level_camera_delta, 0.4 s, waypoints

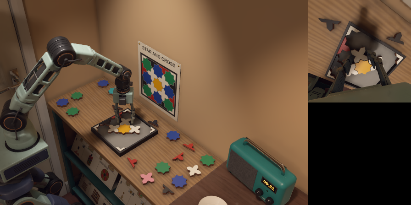R -142 1193 1374, 1 100 0, 100 -1 -6, 57. Base. Camera 1241, 0 62 78, 100 0 0

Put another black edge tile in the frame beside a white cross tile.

R490469518500506500492 B500500500
